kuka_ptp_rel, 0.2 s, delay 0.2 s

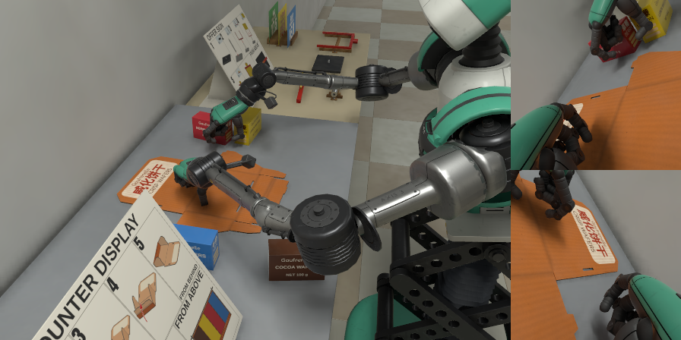R joints 58 39 -44 89 54 -61 -5, 640 -163 27, 13 -3 -99, 80 59 9, 29, tips 16 16 107, 16 77 108, 6 44 74, -10 40 66, -21 38 59. L joints 80 37 -81 79 90 -33 -21, 641 48 7, 16 -20 -97, -58 77 -26, 28, tips 16 -17 107, 16 -77 108, 6 -44 74, -10 -41 66, -21 -39 60. Torso joints 188. Base. Camera 271 911 683, 21 -81 -55, -97 -24 -1

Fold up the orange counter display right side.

R: PTP_REL {A1 3.15, A2 -0.16, A3 0.99, A4 0.39, A5 1.43, A6 -3.80, A7 0.46}
R: GRIP(28.9)
R: SET_little({little_x -1.2, little_y -0.6, little_z -4.3})
L: PTP_REL {A1 0.70, A2 -0.17, A3 -1.24, A4 -0.39, A5 0.97, A6 0.59, A7 -0.28}
L: GRIP(29.1)
L: SET_thumb({thumb_x 1.2, thumb_y 0.2, thumb_z 0.6})
